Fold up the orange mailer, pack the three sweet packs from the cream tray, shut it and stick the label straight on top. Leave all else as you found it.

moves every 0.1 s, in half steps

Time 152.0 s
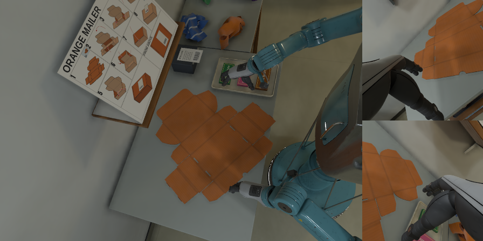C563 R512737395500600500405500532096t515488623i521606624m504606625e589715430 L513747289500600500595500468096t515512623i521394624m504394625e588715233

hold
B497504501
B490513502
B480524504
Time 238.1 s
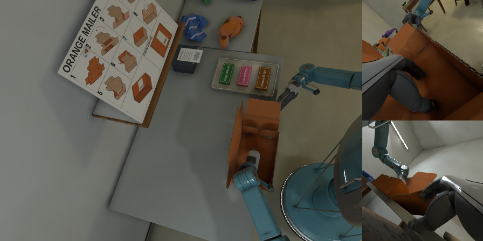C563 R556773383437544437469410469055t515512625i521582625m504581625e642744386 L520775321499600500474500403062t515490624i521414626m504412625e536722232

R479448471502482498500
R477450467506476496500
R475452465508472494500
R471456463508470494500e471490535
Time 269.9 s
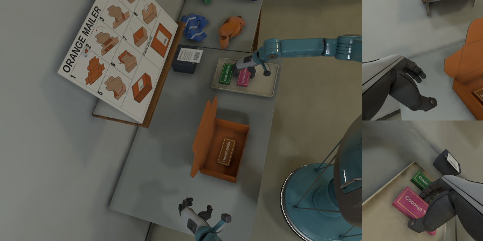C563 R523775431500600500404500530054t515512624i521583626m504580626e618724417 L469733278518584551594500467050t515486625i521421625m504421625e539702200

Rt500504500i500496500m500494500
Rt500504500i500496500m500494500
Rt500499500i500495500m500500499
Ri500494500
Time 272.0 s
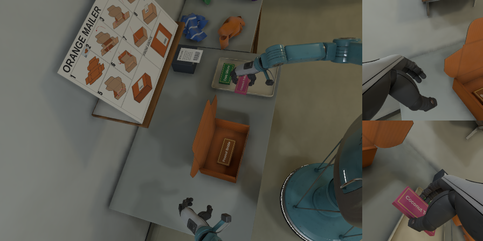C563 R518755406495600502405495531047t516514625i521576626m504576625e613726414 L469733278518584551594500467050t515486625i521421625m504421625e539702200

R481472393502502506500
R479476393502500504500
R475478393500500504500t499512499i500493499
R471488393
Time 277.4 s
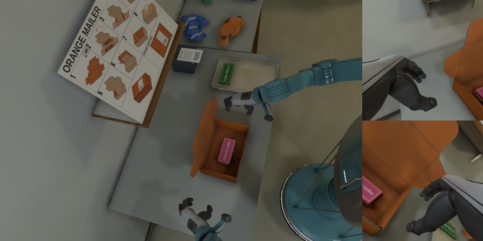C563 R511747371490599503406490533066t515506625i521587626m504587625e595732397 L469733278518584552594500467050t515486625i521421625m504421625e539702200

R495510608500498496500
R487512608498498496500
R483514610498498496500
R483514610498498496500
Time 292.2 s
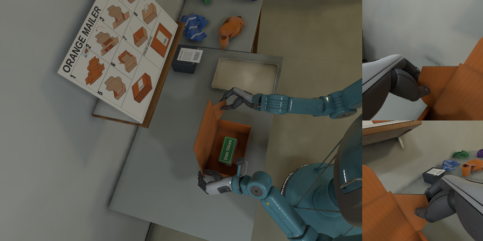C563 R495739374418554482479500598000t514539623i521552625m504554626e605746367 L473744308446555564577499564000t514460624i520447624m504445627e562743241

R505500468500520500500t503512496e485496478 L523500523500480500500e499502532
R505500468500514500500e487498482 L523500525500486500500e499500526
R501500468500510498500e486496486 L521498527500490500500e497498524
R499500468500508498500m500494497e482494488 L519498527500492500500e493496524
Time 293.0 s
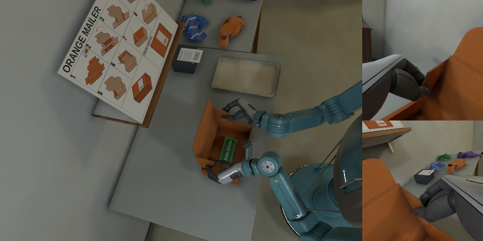C563 R496739364415553498497500600000t517538624i521554625m504551625e601745363 L479744315434553553563500578000t517461624i520445625m505447625e561743249

R525524481506496516500e531508537 L526522505508504516500e521510475
R523528481506496518500t499513496e533508529 L524526505508504516500
R520534483506496518500 L522530505508504518500t500487495i500510497
R520536483506496516500 L520532505506506516500
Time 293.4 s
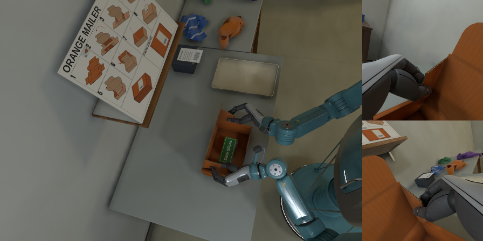C563 R502743362408539501499494600000t517539624i521554625m504552625e607747368 L484747314426539555562506579000t517460624i521445625m505447625e566745244

R516540484506496516500 L518536504506506516500
R514542484506496516500 L514538506506504516500
R512546486506496514500t498512495 L512540506506504516500
R508544488506494514500 L510538508506506514500t498487495
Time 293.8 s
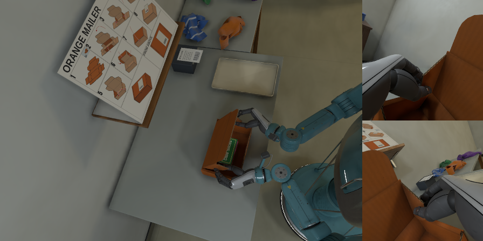C563 R506748360403525503500489599000t517539624i521555626m504552625e614748369 L487752313422525557561511579000t517460624i522444626m505447625e571746241

R502532490504494508500 L506528508502506508500
hold
Rt497511496i499488495m501494497
L500508510498504496500
Rt498508497i499491497m501495498 Lt499484494i498516494m500509496
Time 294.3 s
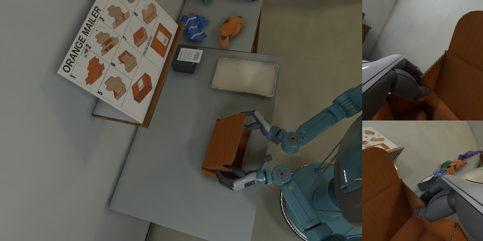C563 R507751360402520503500487599000t516539624i521555625m504552625e615748370 L487755313421520558560513579000t517460624i522444626m505447625e571747241

R494510496t499503499i500497499m500498499 Lt501472487i498523489m500513493
R496510500t500499500i500501500m499500500 L500508508498502496500t502466482i498527485m501515491
R496508502t500499500i500501500m499501500 L500510506i498528485
R502506504t500498500i500501500m500502500 L500510506500502496500m504513493
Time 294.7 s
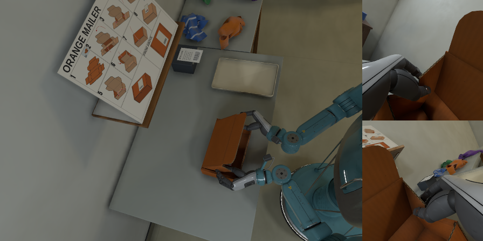C563 R507752360402521502499487599003t517537624i521558626m503553626e615748370 L487755312420520557560513579000t516459624i521446625m502449625e571747241

R524498507502492498500t500498500i500501500m500503500 L500508504502496496500t503466481i498525486
R546490511504486496500t500494500i500505499m500507499 L500510504502490496500
R558486514506482496500t499489501i500511499m500516500e558492562 L500510504504488498500
R558484516508480496500t499484500i500515499m501517499 L498510502504488498500
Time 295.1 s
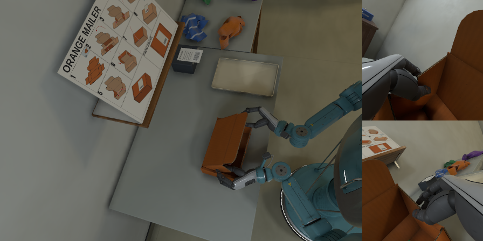C563 R515750362403523494490485598017t516531624i521563625m503562625e624748378 L487755312417518552554510583000t516460624i521447625m501449625e572747245

R547478523508470496500t499480500i500516500m501518500 L498512500504486496500
R533470529510460492500t499479499i500516500m500516500 L498512498504486496500
R509466532512452488500t500481500i500516500m500517500 Lt503466481i498523488m504514492
R489464532512448488500t500483500i500516500m500517500e501418626 L496510500500498498500
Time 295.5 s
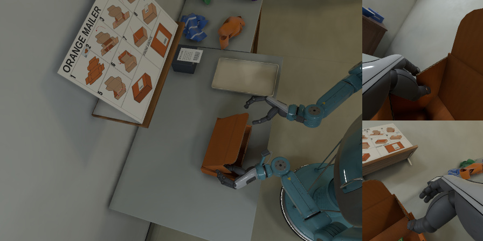C563 R522744367409530470463479591062t515507624i521584625m504584625e633739400 L487755312413517546547507588000t515460624i521448624m502448625e573747250

R481462533510448486500t500491500i500511500e487404624
R479464533510448486500e481394610
R477462531512448486500
R473458527512450484500 L496508498
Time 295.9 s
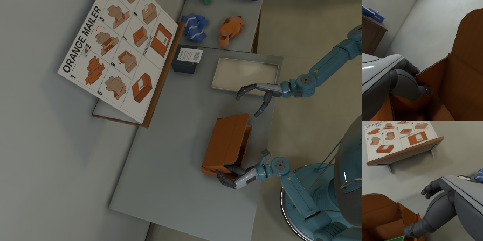C563 R519737372430541441430477567082t515498624i521595625m504595625e629717423 L487756312413516546547507588000t515459624i520448625m503448625e573747250

R472454517512460482500
R472452505512468482500e451408541
R468446495512472482500e447420527
R460434483517478480500e436432514
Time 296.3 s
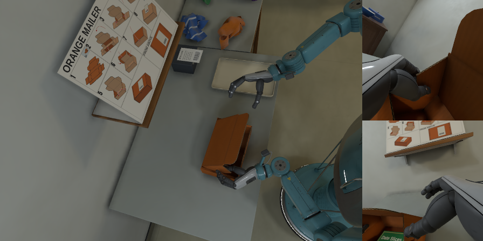C563 R514727373453555431412482545082t515498624i521595625m504596625e619698432 L487756312413516546547507588000t515460624i520448625m503448625e573747250

R457428467519484479500e422442502
R457438451519486479500
R458452443514488482500
R462476437510494488500
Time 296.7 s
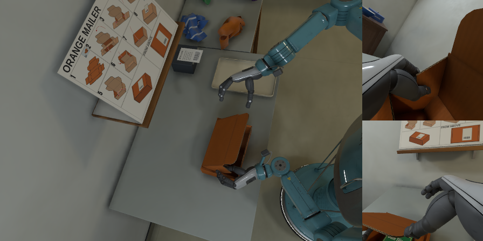C563 R505715364469569434406490533082t515498624i521595625m504596625e602688431 L487756312413516546547507588000t515460624i520448625m503448625e573747250

R466494435506498494500
R468504433 Lt502466481m502515491
R470508433502500500500
R470512435e443514460
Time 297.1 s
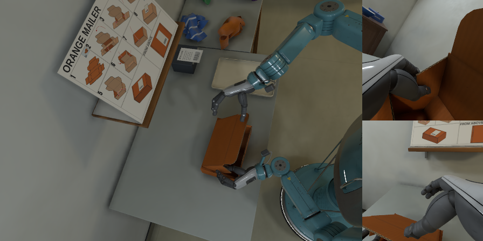C563 R499715350472572436406492532082t515498624i521595625m504596625e588691423 L487756312413517546547507588000t515460624i520448625m504448625e573747250

R470510435502500500500e443510458
R470510433504502500500e445512454
R470510433e447512451
R470510433502500500500
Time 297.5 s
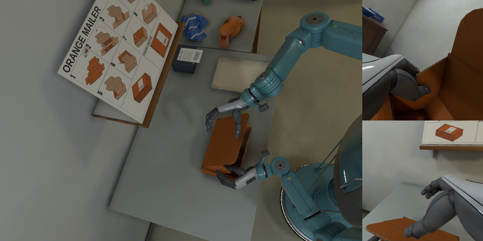C563 R493717336472573438406491532082t515498624i521595625m504596625e576693414 L487756312413517546547507588000t515460624i520448625m504448625e573747250

R474510443502500500500
R485506468
hold
L498508500
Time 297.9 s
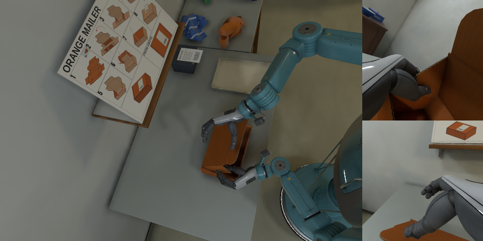C563 R489718328472574439406491532082t515498624i521595625m504596625e571694407 L487756312413517546547507588000t515460624i520448625m504448625e573747250

hold
R502502498t500505500i500496500m500496500
R512506496500506498500t500510500i500491500m500490500
R524510495500508500500t500513500i500488500m500488500
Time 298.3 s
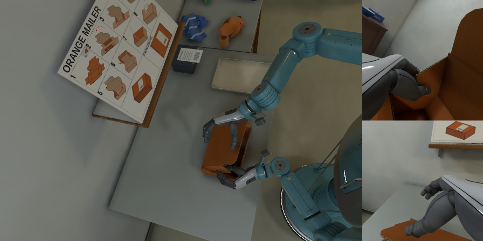C563 R490719328471574439406491534074t515503624i521591625m504591625e571695407 L487756312413517546547507588000t515459624i520448625m504448625e573747250

R532518489500506500500t500512500i500488500m500488500
R534530487t500511500i500488500m500488500
R530540487t500511500i500490500m500489500
R522546491t500502500i500498500m500499500e512524500
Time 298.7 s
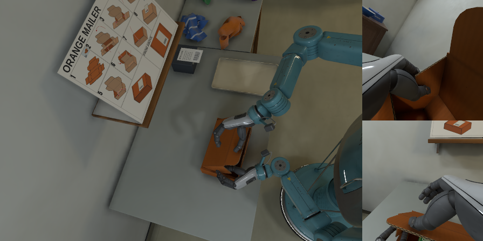C563 R497724326469574440407491537042t517519624i521576625m504576625e574700407 L487756312413517546547507588000t515460624i520448625m504448625e573747250

R512550494t499508499i500493499m500497499e510522500
R504552498t499514497i500488498m500494499
R494550502t497514496i500486497m500492498
R490544504504500504500t494490503i500503501m500499501
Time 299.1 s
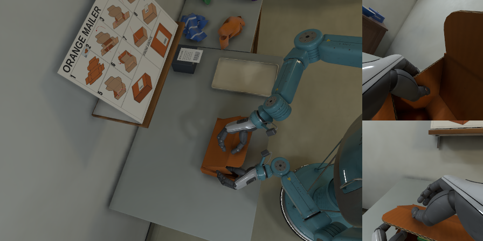C563 R498732325469573439407491536014t522538620i521564624m504570624e575704407 L487757312413517546547507588000t513460624i520448625m504448625e573747250

R492536504508500516500t491480505
R496530500511500524500t490476505
R498530498513500524500t487476503
R498530498513500522500t486476503
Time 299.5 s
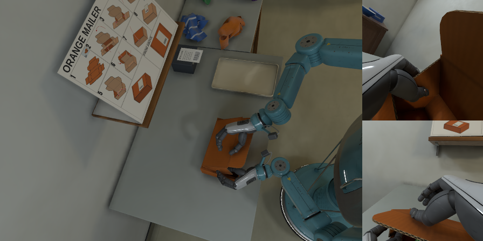C563 R496734326458571444410475536026t523531623i521572626m504572626e578710406 L487757312413517546547507588000t509461623i520448624m505449625e573747250

R500528498511500520500t484476502 Lt510465481i499521488
R500528498510500516500t483476501e512522492
R498530500504500506500t481477500 Lt513464481i499520489
R496532502502500498500t480478499
